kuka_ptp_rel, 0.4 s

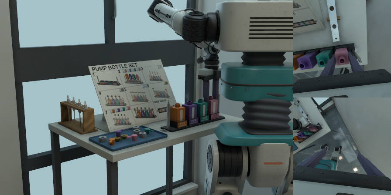R joints 149 47 -110 115 -45 98 -117, 315 -199 421, 0 0 -100, 0 -100 0, 128. L joints 105 25 -127 108 -84 57 115, 407 116 77, -1 0 -100, 63 -78 0, 47. Torso joints 391. Base. Camera -1287 416 465, 98 0 -21, 0 -100 0

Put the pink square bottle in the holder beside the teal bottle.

L: PTP_REL {A1 0.06, A2 -0.43, A3 -0.72, A4 -0.17, A5 0.01, A6 -0.80, A7 0.08}
L: GRIP(62.2)
